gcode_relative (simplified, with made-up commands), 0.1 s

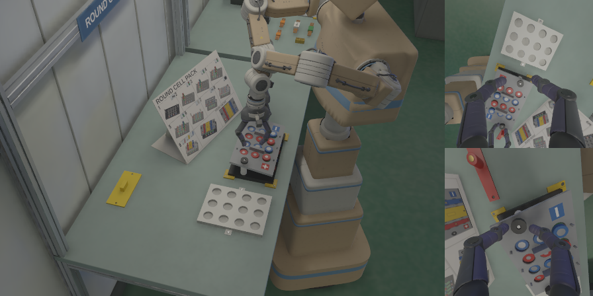R 314 -84 102, 0 0 -100, -65 76 0, 35, tips 0 -26 146, 0 25 146. L 406 222 263, 4 15 -99, 100 0 4, 43, tips 0 30 146, 0 -30 146. Base. Camera 685 1331 1369, -11 -70 -71, -99 15 0

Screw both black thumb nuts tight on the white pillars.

T1 G91 G1 X0.2 Y0.3 Z-0.6 A0.0 B0.0 C11.9 S35.1
T2 G91 G1 X4.7 Y-3.5 Z-5.9 A-0.4 B0.0 C7.6 S43.0
